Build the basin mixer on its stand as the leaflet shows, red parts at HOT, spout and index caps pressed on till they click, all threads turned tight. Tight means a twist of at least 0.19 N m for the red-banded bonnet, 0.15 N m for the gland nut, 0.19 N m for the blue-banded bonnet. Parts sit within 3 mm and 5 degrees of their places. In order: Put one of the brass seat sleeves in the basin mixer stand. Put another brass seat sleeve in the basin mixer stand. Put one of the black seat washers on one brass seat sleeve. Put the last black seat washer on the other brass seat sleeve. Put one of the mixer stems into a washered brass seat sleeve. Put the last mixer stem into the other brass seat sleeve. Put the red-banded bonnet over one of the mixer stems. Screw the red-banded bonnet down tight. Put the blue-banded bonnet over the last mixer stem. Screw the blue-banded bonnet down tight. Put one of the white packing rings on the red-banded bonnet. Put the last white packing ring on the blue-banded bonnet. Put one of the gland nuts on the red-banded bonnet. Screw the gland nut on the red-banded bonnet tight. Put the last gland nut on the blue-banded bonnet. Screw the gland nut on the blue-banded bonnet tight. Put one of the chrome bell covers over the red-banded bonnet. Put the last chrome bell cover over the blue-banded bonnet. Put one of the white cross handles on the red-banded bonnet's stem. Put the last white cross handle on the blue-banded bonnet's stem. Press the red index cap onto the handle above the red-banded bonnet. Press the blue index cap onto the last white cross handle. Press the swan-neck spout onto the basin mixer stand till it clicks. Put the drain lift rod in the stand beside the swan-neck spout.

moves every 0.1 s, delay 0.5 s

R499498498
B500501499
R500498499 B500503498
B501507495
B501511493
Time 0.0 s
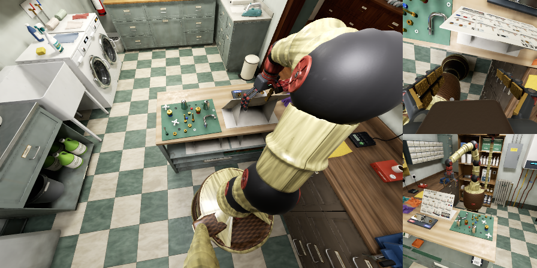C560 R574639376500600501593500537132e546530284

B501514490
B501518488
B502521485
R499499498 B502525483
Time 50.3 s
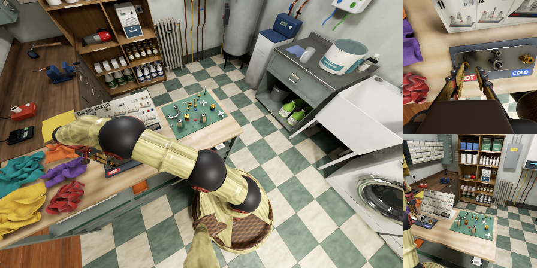C560 R365689320499600500593500536031e456576290

R551491541
R550491542
R549492543
R548494544
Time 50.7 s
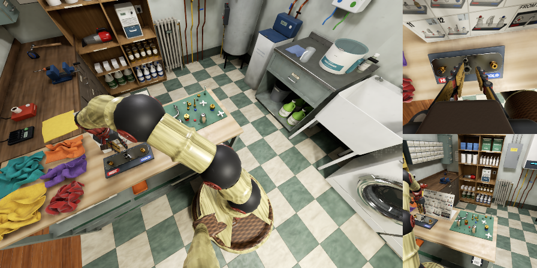C560 R386682335499600500593501536031e469563295

R547494545
R547495546
R546496546
R546496547
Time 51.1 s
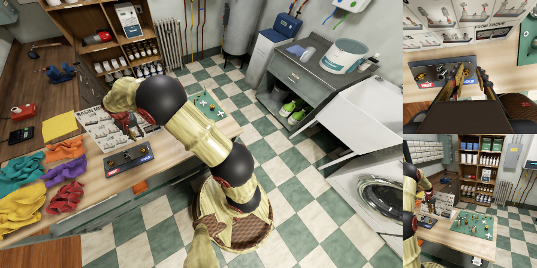C560 R407679353499600500593501536034e481556301

R545496548
R544497549
R543498549
R542499549
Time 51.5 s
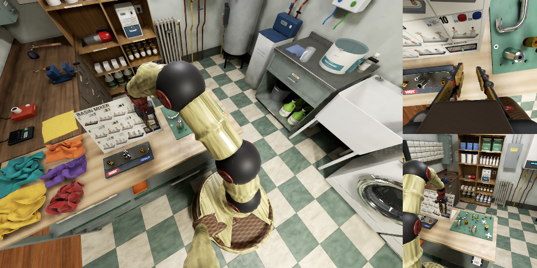C560 R427677373499600500593501536034e491554309

R541500550
R541501551
R541501551
R540502552
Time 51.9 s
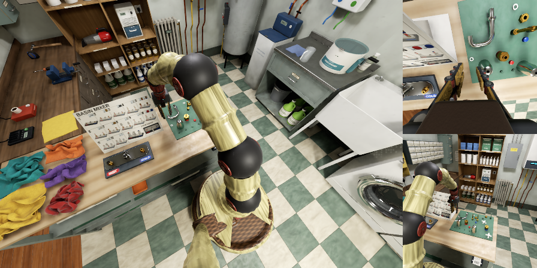C560 R446676394499600500593501536034e499555318

R539504552501500500500
R538506551
R537508552
R535511549
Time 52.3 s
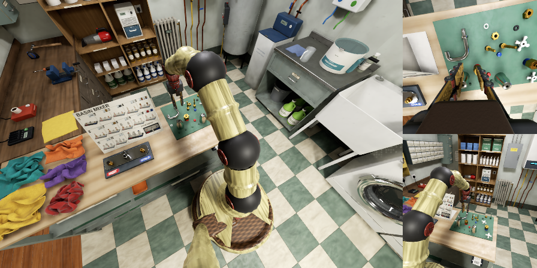C560 R464677415499600500593501536034e505560330

R531514543
R523512530
R514509517
R505504506
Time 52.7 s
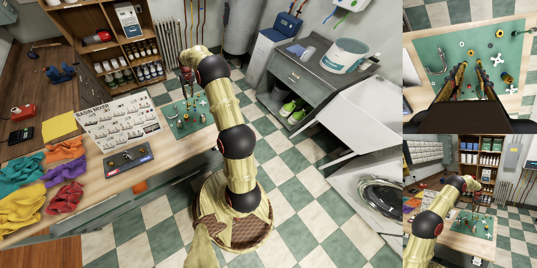C560 R480680438499600499593501536034e511570343

hold
hold
hold
hold
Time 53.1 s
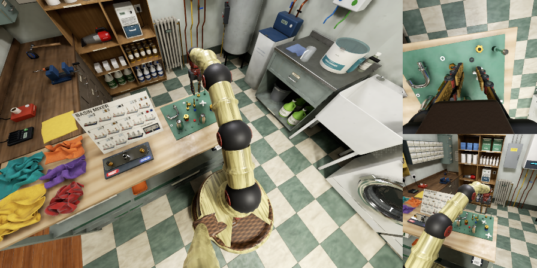C560 R492686454499600499593501536034e516585355

R500499499
R499499499
hold
hold
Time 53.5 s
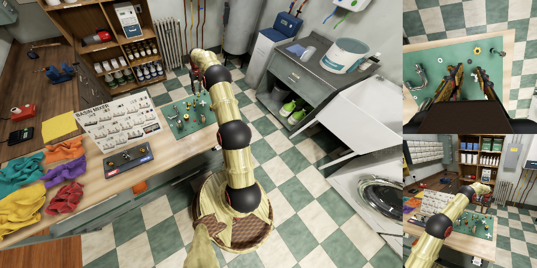C560 R493686455500600500593500536034e517587357

hold
R501507498
R501517498
R501528497
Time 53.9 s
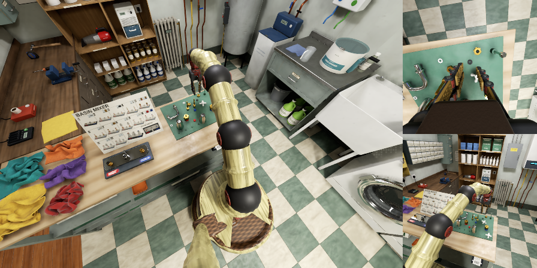C560 R493687455500600500593500536034e517587357

R501534498
R501533498
R501527499
R501516499
R501510498
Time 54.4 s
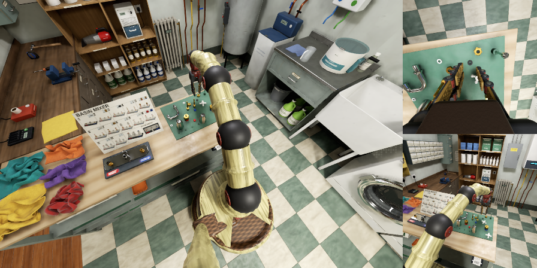C560 R493691456500600500593500536034e517589358

R500503498
hold
R500500498500500500497
R501500498500500500490
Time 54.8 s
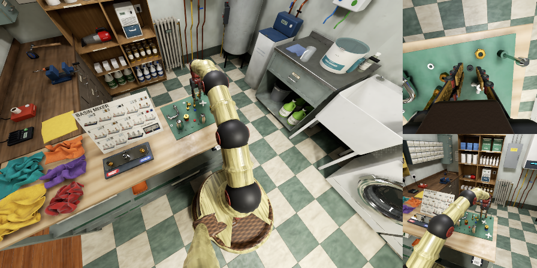C560 R493705455500600500593500536034e516595360

hold
hold
R501500498499500500477
hold
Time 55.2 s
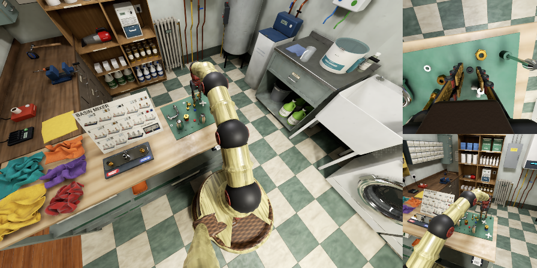C560 R493708455500600501593500536034e516597361

R500499499
hold
hold
hold
hold
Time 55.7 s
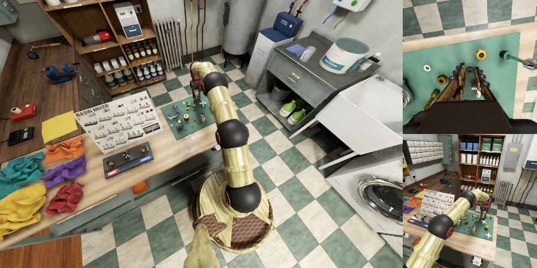C560 R493708455500600500593500537018e516597361

R500487498
R499473497
R496454494
R492444487
